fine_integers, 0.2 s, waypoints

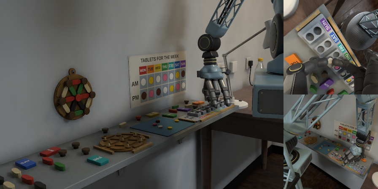R 361 -410 33, -6 11 -99, -52 85 12, 10, tips 0 -20 158, 30 106 170, 0 14 160, -30 107 170. Camera 169 947 340, 37 -91 -19, -93 -37 -4
36066,-40957,3301,8420,-29875,-1847,1005,0,-1962,15765,3034,10617,17008,0,1373,16013,-3035,10677,17037

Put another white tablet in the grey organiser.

36080,-40907,2891,8442,-29868,-1824,0,0,-1794,15667,3034,10834,16903,0,1044,15865,-3034,10830,16940
